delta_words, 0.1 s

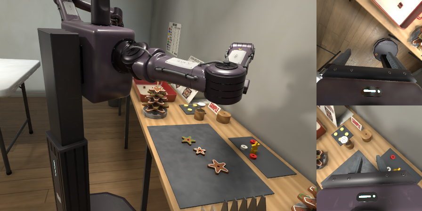R 380 317 904, 25 78 57, 91 1 -40, 42. L -252 300 1360, 0 100 0, 72 0 -69, 110. Base. Camera 555, 4 40 91, 100 -10 0

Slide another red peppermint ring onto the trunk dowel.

R right 37 down 18 near 30 tipaway 1 ccw 2 tipright 1 L right 0 B500500500
